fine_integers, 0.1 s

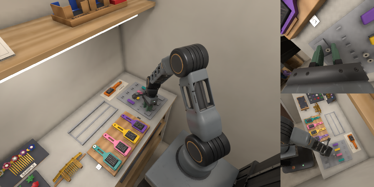R 435 -105 43, -4 25 -97, 94 -33 -12, 25. Base. Camera 89 321 759, 47 -49 -73, -71 -70 1
43461,-10515,4265,-23880,-16622,-1578,2498,0,0,0

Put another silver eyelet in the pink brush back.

43365,-10327,3534,-23868,-16613,-1607,2498,-1,1,0
